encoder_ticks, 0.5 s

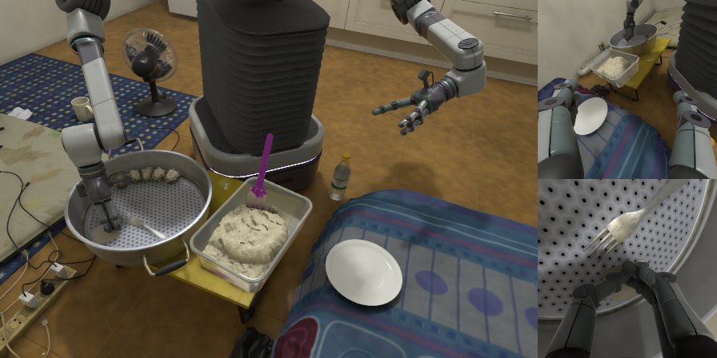R joints -14 42 5 98 44 -34 -5, 406 -556 271, 36 3 -93, 93 9 37, 0, tips 0 -4 144, 12 1 146, -12 1 146. L joints 14 43 -3 115 105 -77 -11, 491 201 502, -6 -91 -41, -94 20 -29, 126, tips 0 75 145, 12 -74 147, -12 -74 147. Torso joints 17. Camera 1085 -425 994, -67 31 -68, 38 92 5
1892,2528,2104,3160,2544,1657,1991,0,0,-4,144,12,1,146,-12,1,146,2208,2539,2010,3353,3238,1173,1921,126,0,75,145,12,-74,147,-12,-74,147,17

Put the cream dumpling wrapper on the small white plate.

1892,2509,2118,3155,2526,1651,2018,0,0,2,141,12,-5,143,-12,-5,143,2208,2539,2010,3354,3238,1173,1922,126,0,75,145,12,-74,147,-12,-74,147,17
